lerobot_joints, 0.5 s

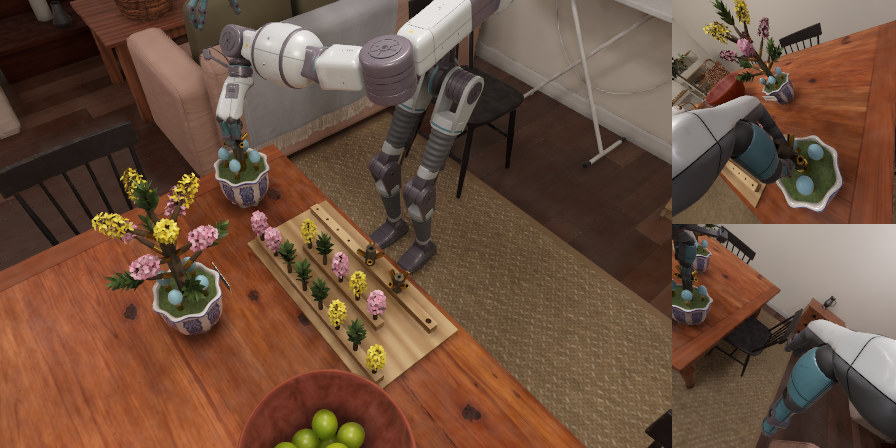R joints -23 67 43 129 65 -73 24, 469 -504 1114, 0 0 -100, 100 0 0, 119, tips 21 -14 152, 30 130 154, 6 130 155. L joints 92 11 -97 90 50 -102 122, 697 -96 992, 0 0 -100, -74 -67 0, 12, tips 21 -35 153, 23 -79 154, 9 -55 79. Torso joints 551. Base. Camera 1184 900 1866, -42 -50 -76, -75 66 -1
{"right_j1.pos": -23.2, "right_j2.pos": 67.3, "right_j3.pos": 43.1, "right_j4.pos": 129.4, "right_j5.pos": 64.9, "right_j6.pos": -72.8, "right_j7.pos": 23.5, "right_grip.pos": 100, "right_thumb_x.pos": 21.3, "right_thumb_y.pos": -13.6, "right_thumb_z.pos": 151.9, "right_index_x.pos": 30.0, "right_index_y.pos": 129.6, "right_index_z.pos": 153.6, "right_middle_x.pos": 5.7, "right_middle_y.pos": 130.3, "right_middle_z.pos": 154.5, "left_j1.pos": 91.8, "left_j2.pos": 10.9, "left_j3.pos": -96.8, "left_j4.pos": 90.1, "left_j5.pos": 49.7, "left_j6.pos": -101.5, "left_j7.pos": 121.7, "left_grip.pos": 10, "left_thumb_x.pos": 21.4, "left_thumb_y.pos": -35.0, "left_thumb_z.pos": 153.2, "left_index_x.pos": 23.3, "left_index_y.pos": -79.4, "left_index_z.pos": 154.4, "left_middle_x.pos": 8.7, "left_middle_y.pos": -54.8, "left_middle_z.pos": 78.8, "t1.pos": 551.1, "forward.pos": 0.0, "left.pos": 0.0, "turn_left.pos": 0.0}

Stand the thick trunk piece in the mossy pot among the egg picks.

{"right_j1.pos": -23.2, "right_j2.pos": 67.4, "right_j3.pos": 43.1, "right_j4.pos": 129.4, "right_j5.pos": 64.9, "right_j6.pos": -72.8, "right_j7.pos": 23.5, "right_grip.pos": 100, "right_thumb_x.pos": 21.2, "right_thumb_y.pos": -13.5, "right_thumb_z.pos": 151.9, "right_index_x.pos": 30.0, "right_index_y.pos": 129.5, "right_index_z.pos": 153.6, "right_middle_x.pos": 5.7, "right_middle_y.pos": 130.2, "right_middle_z.pos": 154.5, "left_j1.pos": 90.8, "left_j2.pos": 10.8, "left_j3.pos": -97.1, "left_j4.pos": 89.5, "left_j5.pos": 48.8, "left_j6.pos": -100.9, "left_j7.pos": 121.8, "left_grip.pos": 0, "left_thumb_x.pos": 22.1, "left_thumb_y.pos": -42.5, "left_thumb_z.pos": 151.6, "left_index_x.pos": 24.3, "left_index_y.pos": -72.2, "left_index_z.pos": 152.5, "left_middle_x.pos": 8.6, "left_middle_y.pos": -54.8, "left_middle_z.pos": 78.7, "t1.pos": 551.1, "forward.pos": 0.0, "left.pos": 0.2, "turn_left.pos": 0.0}
